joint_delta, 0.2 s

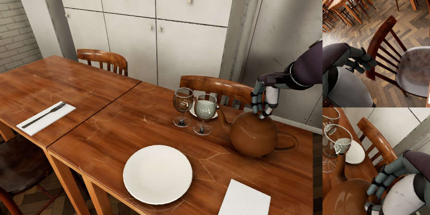R joints -68 37 -94 138 -41 33 111, 373 -467 889, -1 -6 -100, -15 -99 6, 12, tips 14 29 140, 21 55 141, 4 56 141, -12 49 136, -27 52 121. L joints -86 47 -55 95 -3 38 42, 558 -113 1000, 0 0 -100, -100 0 0, 114, tips 15 24 137, 21 -109 141, 4 -109 141, -13 -110 136, -28 -111 118. Torso joints 415. Camera 753 -88 1238, -18 -79 -59, -97 23 -1

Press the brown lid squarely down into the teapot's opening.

R509498510506487493517488t502513496i499492497m500494497r500501500l500500500 L501501501500500499500500
